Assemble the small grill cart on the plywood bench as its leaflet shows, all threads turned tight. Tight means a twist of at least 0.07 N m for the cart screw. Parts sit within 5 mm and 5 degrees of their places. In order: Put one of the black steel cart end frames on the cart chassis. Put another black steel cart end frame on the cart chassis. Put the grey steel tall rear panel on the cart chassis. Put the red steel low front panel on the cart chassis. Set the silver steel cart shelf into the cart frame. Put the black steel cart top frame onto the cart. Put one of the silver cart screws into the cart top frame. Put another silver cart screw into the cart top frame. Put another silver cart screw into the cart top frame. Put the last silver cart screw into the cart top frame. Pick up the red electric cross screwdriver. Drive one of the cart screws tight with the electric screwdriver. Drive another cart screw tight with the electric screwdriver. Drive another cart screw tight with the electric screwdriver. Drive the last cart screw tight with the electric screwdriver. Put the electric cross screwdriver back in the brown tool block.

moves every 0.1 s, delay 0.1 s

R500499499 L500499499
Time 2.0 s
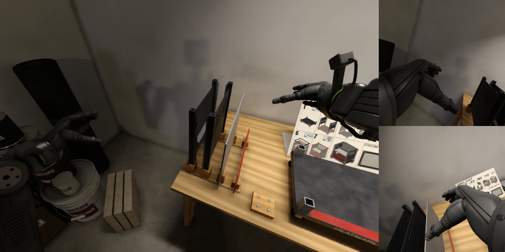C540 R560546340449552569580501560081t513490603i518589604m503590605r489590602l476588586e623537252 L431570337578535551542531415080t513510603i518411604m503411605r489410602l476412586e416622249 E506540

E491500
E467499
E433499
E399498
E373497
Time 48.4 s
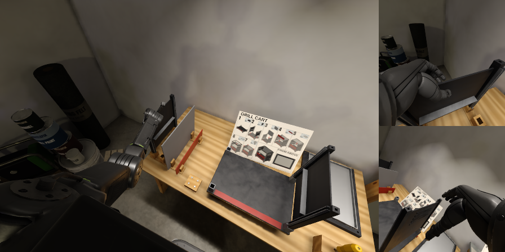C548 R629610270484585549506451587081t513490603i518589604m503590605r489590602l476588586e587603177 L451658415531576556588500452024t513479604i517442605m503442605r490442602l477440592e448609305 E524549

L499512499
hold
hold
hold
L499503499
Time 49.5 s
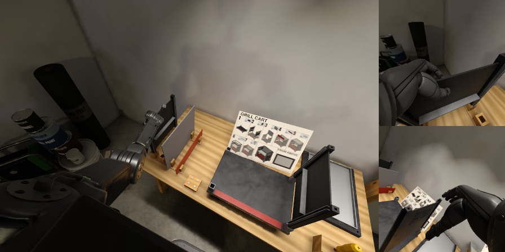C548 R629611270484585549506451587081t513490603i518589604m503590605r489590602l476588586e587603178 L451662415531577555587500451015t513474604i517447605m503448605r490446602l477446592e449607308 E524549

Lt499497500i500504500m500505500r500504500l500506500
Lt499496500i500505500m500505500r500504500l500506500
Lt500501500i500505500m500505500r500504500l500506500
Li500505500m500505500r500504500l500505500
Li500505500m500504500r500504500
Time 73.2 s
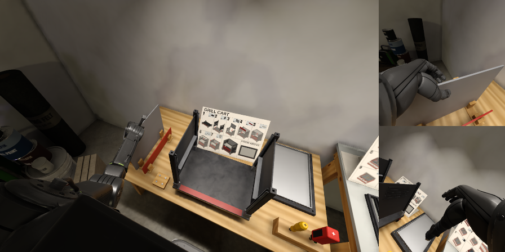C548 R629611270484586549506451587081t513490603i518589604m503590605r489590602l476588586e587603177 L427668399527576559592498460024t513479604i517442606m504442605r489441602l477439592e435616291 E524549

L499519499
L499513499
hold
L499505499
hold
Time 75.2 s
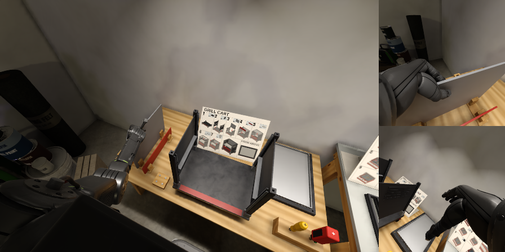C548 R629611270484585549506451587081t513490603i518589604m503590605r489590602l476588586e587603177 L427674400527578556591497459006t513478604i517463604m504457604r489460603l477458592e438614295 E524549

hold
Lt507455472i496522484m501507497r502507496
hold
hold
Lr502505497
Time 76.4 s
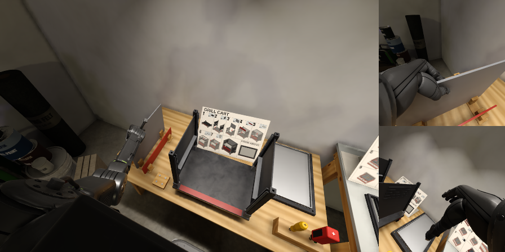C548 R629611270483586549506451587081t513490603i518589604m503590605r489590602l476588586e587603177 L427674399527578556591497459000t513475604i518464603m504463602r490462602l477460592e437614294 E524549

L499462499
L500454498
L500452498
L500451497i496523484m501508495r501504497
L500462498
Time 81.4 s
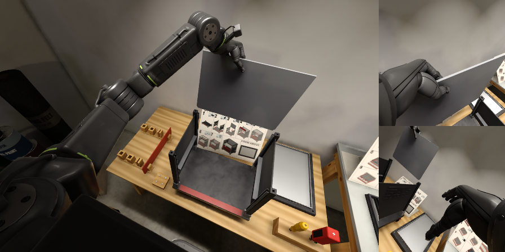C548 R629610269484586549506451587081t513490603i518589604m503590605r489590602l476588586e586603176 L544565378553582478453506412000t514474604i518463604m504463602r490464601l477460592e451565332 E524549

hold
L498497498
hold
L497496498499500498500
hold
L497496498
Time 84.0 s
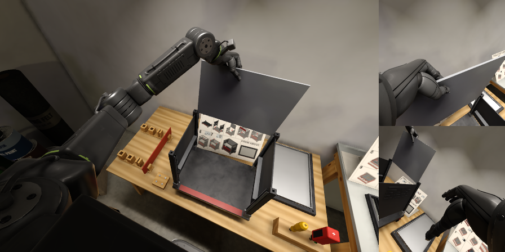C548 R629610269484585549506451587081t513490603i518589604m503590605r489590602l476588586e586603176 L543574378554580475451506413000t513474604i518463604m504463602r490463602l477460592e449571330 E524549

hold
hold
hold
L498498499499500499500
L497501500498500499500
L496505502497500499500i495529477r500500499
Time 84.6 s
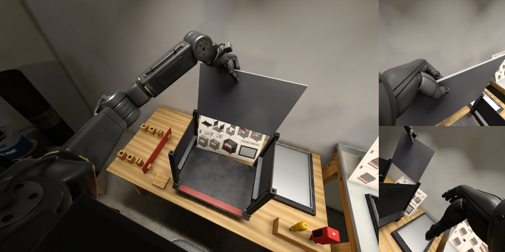C548 R629610269484585549506451587081t513490603i518589604m503590605r489590602l476588586e586603176 L542575379555579475451506413000t513474604i518463604m504463602r490464602l477460592e448572330 E524549

L496510503497500499500
L496514503497500499500
L496518501
L497521500
L497526499
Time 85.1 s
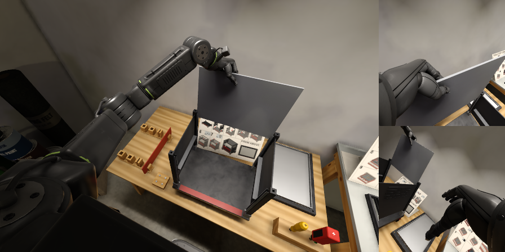C548 R629610269484586549506451587081t513490603i518589604m503590605r489590602l476588586e586603176 L541580380556578472451503413000t513474604i518463604m504463602r490463602l477460592e448574329 E524549

L497532499e498512495
L498537499
L498540500
L498542499
L498543499
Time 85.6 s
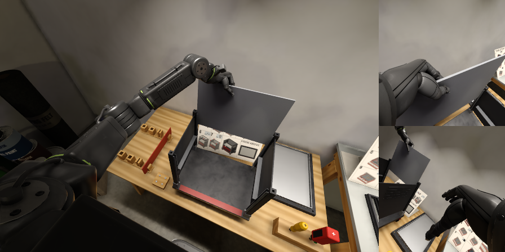C548 R629611269484586549506451587081t513490603i518589604m503590605r489590602l476588586e586603176 L541594380556578472451503413000t513474604i518463604m504463602r490463602l477460592e447580327 E524549

L498543499t504458474r500500501
L498543499
L498544499i495528478m501509493r501505497
L498543499
L498543499m501510493r500503498
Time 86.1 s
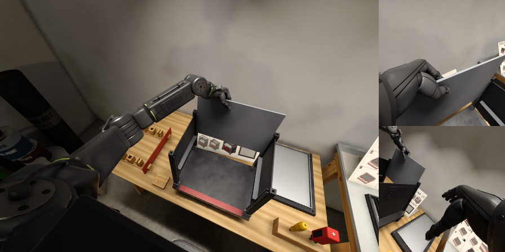C548 R629611269484586549506451587081t513490603i518589604m503590605r489590602l476588586e586603176 L542612380556578471451503413000t513474604i518463604m504463602r490463602l477460592e448587323 E524549

L498543499
L498543499
L498542499
L498537499
L498531499
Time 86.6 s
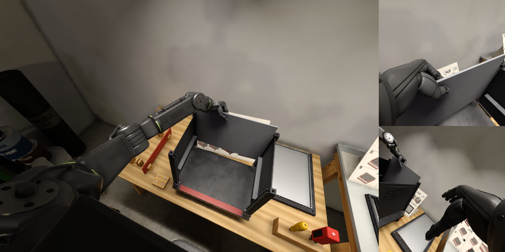C548 R629611269484586549506451587081t513490603i518589604m503590605r489590602l476588586e586603176 L542631381556578471451503413000t513474604i518463604m504463602r489464601l477460592e453593319 E524549

L498522499
L498515499
L498508499i495529477r501501499
hold
hold
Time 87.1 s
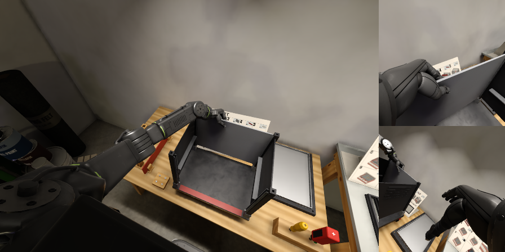C548 R629611269484585549506451587081t513490603i518589604m503590605r489590602l476588586e586603176 L542641381556578471451503413000t513474604i517463604m504463602r490464601l477460592e457595317 E524549

hold
hold
L498501499500500500500t502464481i496523484m501508494r500501500
Lt500487496i499508496m500503498r500501500
Lt500501500i500499500m500499500r500499500
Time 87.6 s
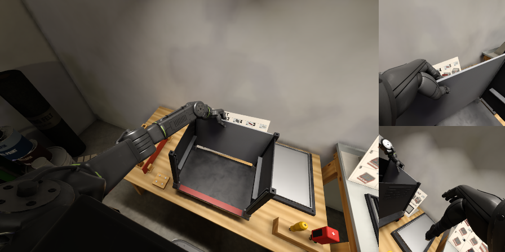C548 R629611270483585549506451587081t513490603i518589604m503590605r489590602l476588586e586603177 L542641381556578471451503413000t513474604i517463604m504463602r490464601l477460592e457595318 E524549

Lt500501500r500498500l500498500
Lt500501500i501499501m501498500r500497500l500497500
Lt500501500i500498501m500498500r500497500l500497500
Lt499504499i500493500m500492501r500492500l500494500
Lt499508499i500483501m500485502r500486501l499487500
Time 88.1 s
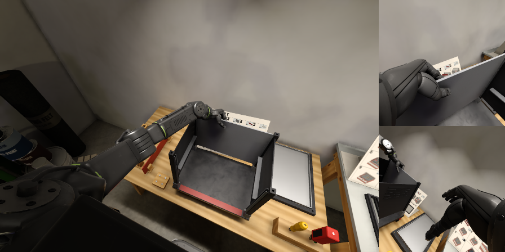C548 R629611270484585549506451587081t513490603i518589604m503590605r489590602l476588586e587603177 L542641381555578471451503413006t514478604i517459605m504459602r490460601l477457591e457595318 E524549

Lt499505500m500485503
Lt499501500i500489500r500491500
Lt500496501i500496500r500493500l500494500
Lm500498501
hold
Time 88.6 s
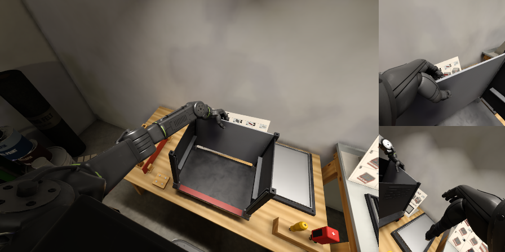C548 R629611270484585549506451587081t513490603i518589604m503590605r489590602l476588586e587603177 L542641381555578471451503413024t513481604i517444605m504445605r490445602l476444592e457595318 E524549

Lt500498500m500499500
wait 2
L495488498
L492475498e481494506
L489462498
L485456498500499499500
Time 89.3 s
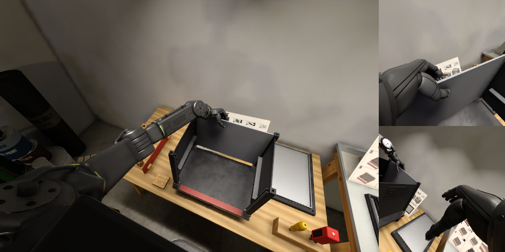C548 R629611270483585549506451587081t513490603i518589604m503590605r489590602l476588586e586603177 L541639381555578471451503413022t513478605i517443605m504444605r490443602l476442592e455595318 E524549

L479454498500497499500
L471455499500493499500
L459465501499488499500
L448476504499482499500
L440488505499479499500
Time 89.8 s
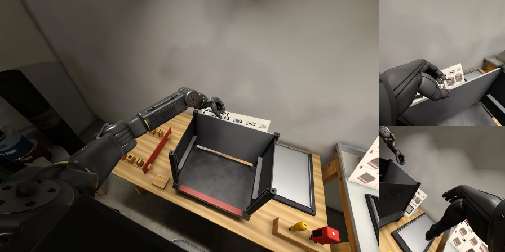C548 R629611270483585549506451587081t513490603i518589604m503590605r489590602l476588586e587603177 L533622381558578475457504410022t513478605i517443605m504444605r490443602l476442592e441591320 E524549

L437494506500476499500
L437498506500476499500
L437499506500475499500
L438499506499475499500
L438499506499475499500
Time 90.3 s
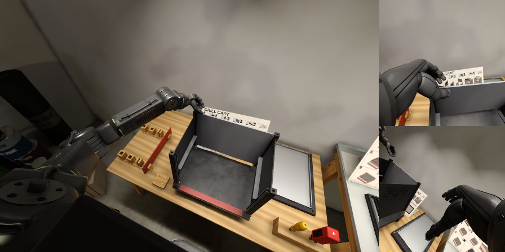C548 R629610270484585549506451587081t513490603i518589604m503590605r489590602l476588586e587603177 L509619384563577495487503401022t513478605i517443605m504444605r490443602l476442592e422592313 E524549

L438500507499475499500
L439501507499475499500e470496480
L440504506500475500500
L443507506500475500500
L446514505500475500500
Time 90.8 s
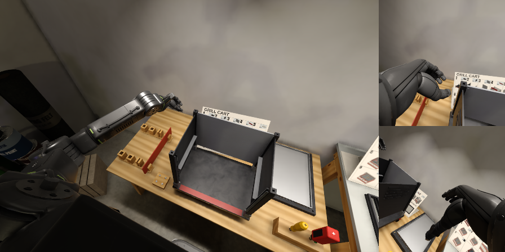C548 R629610270484585549506451587081t513490603i518589604m503590605r489590602l476588586e587603177 L482619388562576518525502403022t513478605i517443605m504444605r490443602l476442592e407591303 E524549

L449520505499475499500
L454529504499474499500
L458536503499474499500
L462544502500474500500
L465551502500474500500e518528484
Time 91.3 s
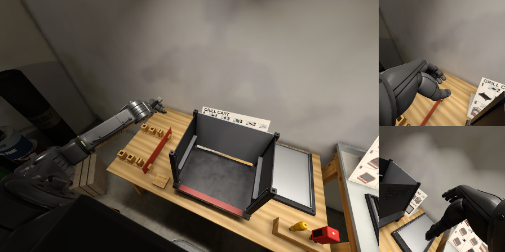C548 R629610270484585549506451587081t513490603i518589604m503590605r489590602l476588586e587603177 L463628391554576538556501417022t513478605i517443605m504444605r490443602l476442592e406597295 E524549

L468557501499474500500
L471561501499474500500
L472564500499474500500
L473563500499475500500
L477557499499477500500e536521498
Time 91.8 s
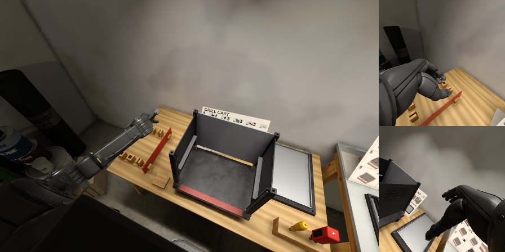C548 R629610270484586549506451587081t513490603i518589604m503590605r489590602l476588586e587603177 L451648393540575552579500439022t513478605i517443605m504444605r490443602l476442592e414606291 E524549

L481548499499481500500
L488532498
L494518498500493500500
hold
hold
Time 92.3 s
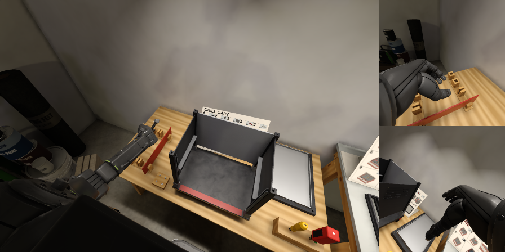C548 R629611270484586549506451587081t513490603i518589604m503590605r489590602l476588586e587603177 L443665393527576560591500459022t513478605i517443605m504444605r490443602l476442592e424612290 E524549

hold
hold
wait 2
L500500500
L500500501
hold
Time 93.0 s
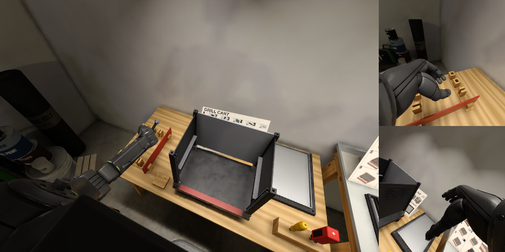C548 R629611270484585549506451587081t513490603i518589604m503590605r489590602l476588586e587603177 L444666393526576560592500460022t513478605i517443605m504444605r490443602l476442592e425612291 E524549

L500500500
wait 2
R499501499 L500501499
R499505499e500505500 L499505499e500505501
R499512499e500512500 L499512499e500512501
R499519499e501520500 L499519499e500520501
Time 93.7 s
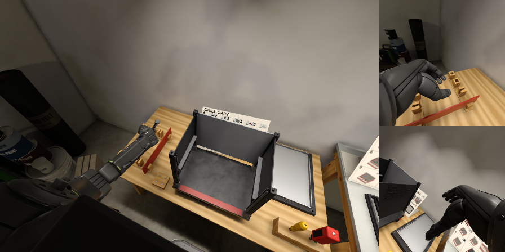C548 R629611270484585549506451587081t513490603i518589604m503590605r489590602l476588586e587604177 L444666393526576560592500460022t513478605i517443605m504444605r490443602l476442592e425613291 E524549

R499526499e500526501 L500527500e501526501
R499533499e499530501 L500533500e503529501
R500534499e499531501 L500534499e503530501
R500532499e499530501 L499532499e502530500
R500529499e500529501 L499529499e501529500
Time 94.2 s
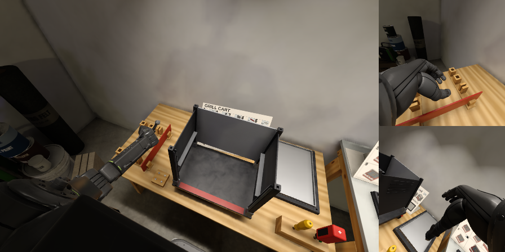C548 R629612270483585549506451587081t513490603i518589604m503590605r489590602l476588586e587603177 L444668393526576560592500460022t513478605i517443605m504444605r490443602l476442592e426613291 E524549

R499528499e500529501 L499528499e501529500
R499526499e501528500 L499526499e500528500
R499526500e501528500 L499527499e500528500
R499526500e501528500 L500527500e500528501
R499529499e500529500 L500529500e501529501
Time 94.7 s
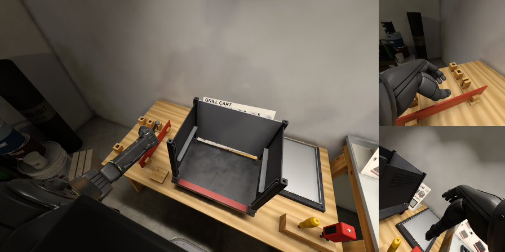C548 R629612270484585549506451587081t513490603i518589604m503590605r489590602l476588586e587604177 L444668393526576560592500460022t513478605i517443605m504444605r490443602l476442592e426613291 E524549

R499529499e500529500 L500529500e501529501
R499529499e500529500 L499528499e500529500
R500528499e501528500 L499528499e500529500
R500527499e501528500 L499527499e499529500
R499525499e502528500 L500525499e499528500
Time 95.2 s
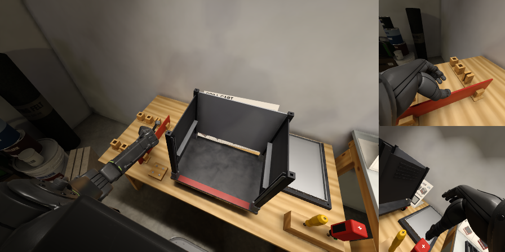C548 R629612270484585549506451587081t513490603i518589604m503590605r489590602l476588586e587604177 L444668393526576560592500460022t513478605i517443605m504444605r490443602l476442592e426613291 E524549

R499521499e502526500 L500521499e497527500
R499514499e502519500 L499514499e497520500
hold
L499502500
hold
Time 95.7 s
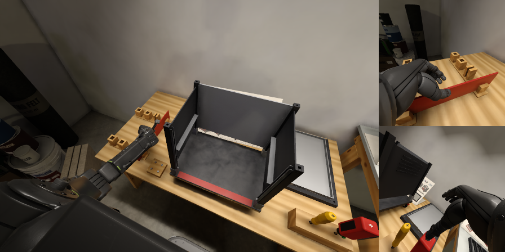C548 R629610270484586549506451587081t513490603i518589604m503590605r489590602l476588586e587603177 L444666393526576560592500460022t513478605i517443605m504444605r490443602l476442592e425612291 E524549

hold
L502508505499500500500t500501500i500499500m500498500r500498500l500498500
L503515509
L504522510499500501500
L502526507t500501500
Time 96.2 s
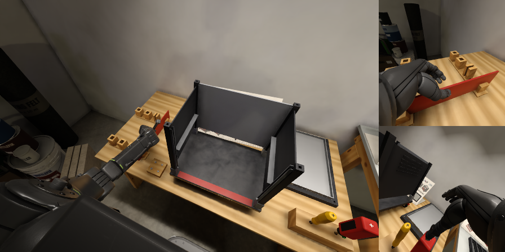C548 R629611270484585549506451587081t513490603i518589604m503590605r489590602l476588586e587603177 L444669395526576559592499460024t513479605i517442606m504442605r490441602l477440592e427612293 E524549

L501527504
L500526501
L500523500
L499519499
L499513499
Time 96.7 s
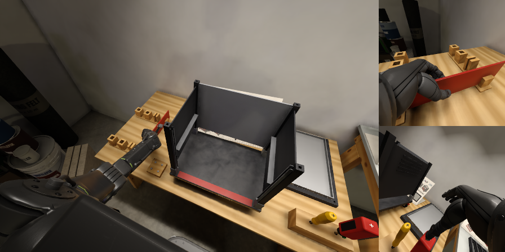C548 R629611270484585549506451587081t513490603i518589604m503590605r489590602l476588586e587603177 L445679397526577559592500460025t513479605i517442606m503442605r490441602l476440592e436612297 E524549

L500509498
hold
hold
hold
hold
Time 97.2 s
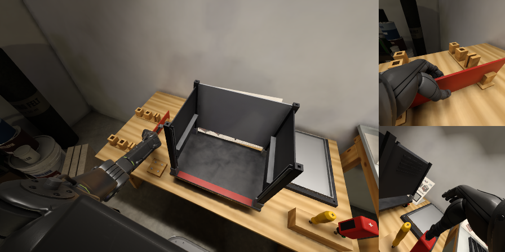C548 R629611270483585549506451587081t513490603i518589604m503590605r489590602l476588586e587603178 L445680397525579556591500459025t513479605i517442606m503442605r490441602l476440592e437612299 E524549

Lt500494500i500506500m500505500r500505500l501505500
hold
Li500506500m500505500r500505500l501505500
Lt500495500i500506500m500505500r500505500l500505500
Lt500495500i500506500m500505500r500505500l500505500
Lt500495500i500506500m500505500r500505500l500505500
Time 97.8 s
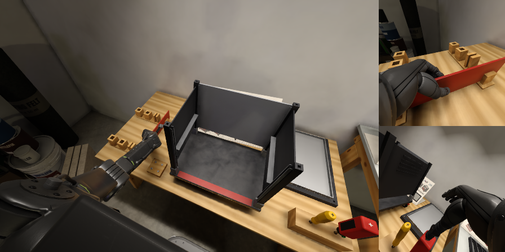C548 R629611270484585549506451587081t513490603i518589604m503590605r489590602l476588586e587603178 L445680397525579556591500459012t513473605i517449606m504447605r490447602l477446592e437612299 E524549

Lt500495500i500507500m500505500r500505500l501505500
Lt500498500m500505500r500505500l501505500
Lt500500499m500505500r500505500l501505500
Lt500496499m500500499r500506500l500506500
Lt502479492i499512495m500504497r500507500l500506500
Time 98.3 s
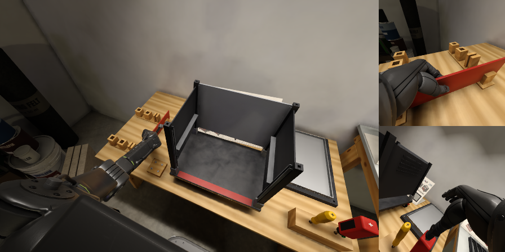C548 R629611270484585549506451587081t513490603i518589604m503590605r489590602l476588586e587603178 L445680397525579556591500459003t513470605i518455606m503455606r490455602l476455592e437612299 E524549

Lt505463480i498521489m501508495r501505497
Lt508455467i497527483m501512493r501509496l502503499
Li497526484l502504498
Lr501507496
Lr502508496
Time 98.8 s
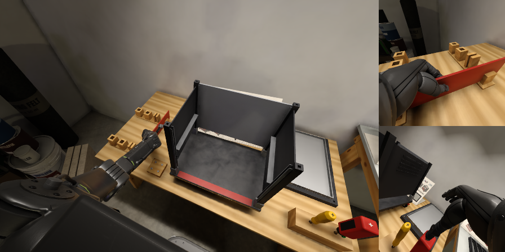C548 R629611270484585549506451587081t513490603i518589604m503590605r489590602l476588586e587603178 L445680397525579556591500459000t513468605i518457605m502456604r489456603l476457592e437612299 E524549

Lm503510495
Lr502507497
hold
L500505499504498497500
hold
hold
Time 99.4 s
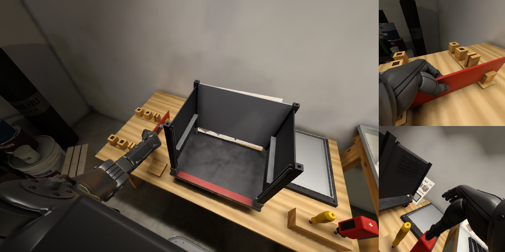C548 R629611270484585549506451587081t513490603i518589604m503590605r489590602l476588586e587603178 L444680397525579555591500458000t513468604i518457606m506456604r490456603l476457592e437612299 E524549

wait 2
R499496501e500497500 L501502500e503498499
R499490501e500491500 L501496500e503492499
R499483501e500483500 L501488500e503485499
R499476501e500477500 L500478499e501479497
R499469499e501472500 L500468499e498475496
R499466498e502470500 L500463498e496473496
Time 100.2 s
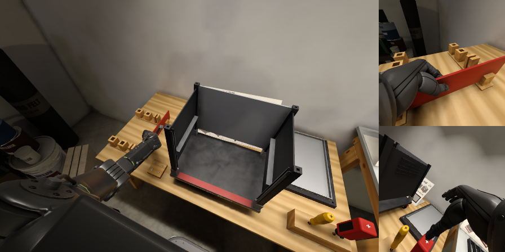C548 R630610270484586549506451587081t513490603i518589604m503590605r489590602l476588586e588603177 L445682396526578557591500459000t513468604i518457606m506456604r490456603l475457592e437612298 E524549

R499467498e501470500 L500464498e498472498
R499468499e501470500 L500466499e499471499
R500471499e501471500 L500470499e501471500
R500472499e501471500 L500471499e501471501
R500472499e500472500 L500471499t506458469i497529483m498511494r500504498l501501500e501472501
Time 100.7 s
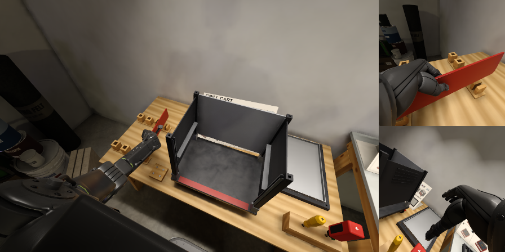C548 R629609270484586549506451587081t513490603i518589604m503590605r489590602l476588586e588602177 L445680397526577559591500459000t515467604i518455606m506456604r490458602l477460591e436612297 E524549

R499471499e500472501 L499470499e500472500
R499471499e500472501 L499470499e500472500
R499472499e500472501 L499471499t504459469i497531481m497511493e500472500
R499473499e500472500 L500472499e501472501
R499473499e500473500 L500472499e501472501
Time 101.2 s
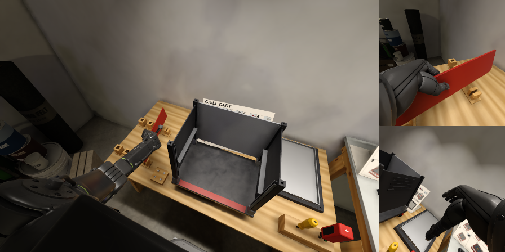C548 R629609270484586549506451587081t513490603i518589604m503590605r489590602l476588586e588602177 L445680396526577559592500460000t516466604i518455606m507456604r490460601l478460591e436612297 E524549

R500473499e500472500 L500472499e501472501
R500472499e500472501 L499471499e501472500
R500474499e499473501 L499473499e503471501
R499479499e498475501 L499478499e505472503
R499486499e498483501 L499486499t503459470r500502499e505480504
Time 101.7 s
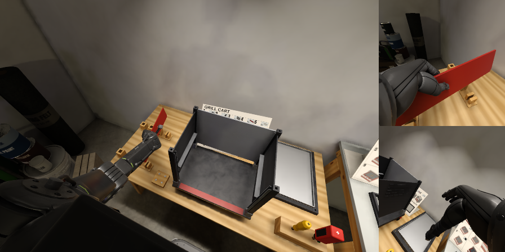C548 R629609270484585549506451587081t513490603i518589604m503590605r489590602l476588586e588603177 L445680396526577559592500460000t516466604i518455606m506456604r490460601l478461591e436612297 E524549

R499493499
hold
hold
L499495498500501500500
L499484492501505501500
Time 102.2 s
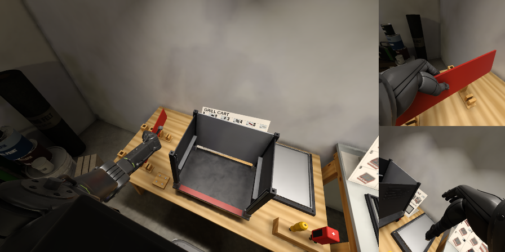C548 R629611270484586549506451587081t513490603i518589604m503590605r489590602l476588586e587603177 L445682396526577559592500460000t515466604i518455606m506456604r490459602l478461591e437612298 E524549

L499470485501509501500
L498454476502515502500
L498442470502519502500
L499435466502522502500e426475471
L499432465502523502500t502459470e427463478
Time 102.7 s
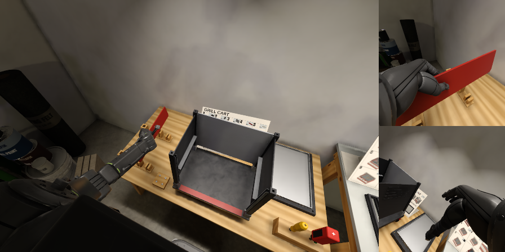C548 R629611270484585549506451587081t513490603i518589604m503590605r489590602l476588586e587603177 L444670391531576556586502449000t515466604i518455606m506456604r490459602l478461591e422612289 E524549

L498432467502524502500e429452485
L497431468502524503500e433441490
L495431470502524503500e438430495
L493430472502524503500
L492432474501524502500
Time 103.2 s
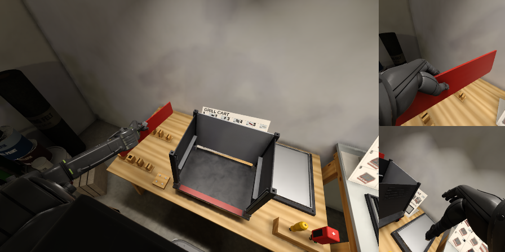C548 R629611270483585549506451587081t513490603i518589604m503590605r489590602l476588586e587603177 L443641377545576546564508424000t515466604i518455606m506456604r490459602l478461591e390587281 E524549

L495434476501523502500e463419495
L503438476501524502500t502459471i497532480r501502500e475443485
L510441474502525502500e484470474
L521450471503525502500e490489473
L532461467503524503500e495502478
